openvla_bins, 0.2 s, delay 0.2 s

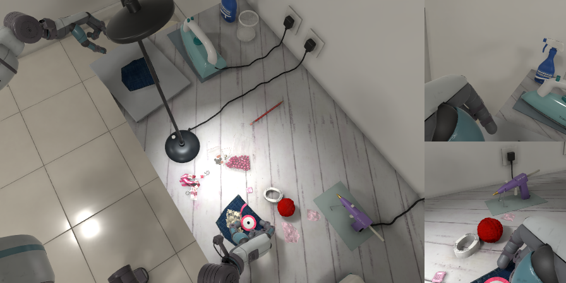R 126 272 929, -2 -30 95, 100 -1 2, 38, tips 21 18 144, 22 99 147, 9 54 93. L -391 -361 1019, 61 40 68, -23 91 -34, 25, tips 21 -27 153, 22 -89 155, 9 -55 93. Camera 986, 2 -35 -94

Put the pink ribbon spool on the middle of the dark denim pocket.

129 128 96 128 128 128 85 128 128 128 128 128 128 128 128 128 128 128 128 128 128 128 53 128 128 128 128 128 128 128 128 128
